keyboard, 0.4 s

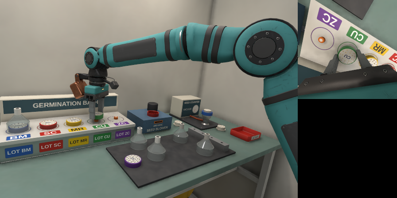R -193 252 744, 0 100 0, -26 0 -97, 55. Base. Camera 354, 2 22 97, 100 -9 0

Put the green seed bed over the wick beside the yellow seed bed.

> f13 x6
